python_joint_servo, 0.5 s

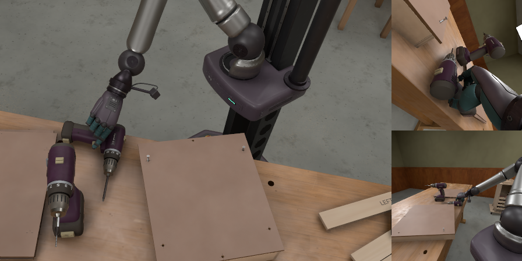R joints 62 52 61 115 10 -7 -97, 580 -18 29, 46 -12 -88, 62 75 22, 27, tips 16 21 124, 16 83 128, 6 44 69, -10 41 62, -21 40 56. Torso joints 674. Camera 900 700 1071, -44 -44 -78, -80 59 11
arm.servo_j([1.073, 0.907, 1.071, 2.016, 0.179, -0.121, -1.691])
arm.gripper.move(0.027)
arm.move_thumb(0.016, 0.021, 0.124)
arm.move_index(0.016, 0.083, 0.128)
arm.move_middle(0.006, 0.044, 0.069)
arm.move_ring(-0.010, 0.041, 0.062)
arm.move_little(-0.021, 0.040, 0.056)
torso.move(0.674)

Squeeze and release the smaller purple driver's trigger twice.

arm.servo_j([1.074, 0.908, 1.072, 2.015, 0.175, -0.115, -1.693])
arm.gripper.move(0.029)
arm.move_thumb(0.016, 0.019, 0.124)
arm.move_index(0.016, 0.085, 0.129)
arm.move_little(-0.021, 0.040, 0.055)
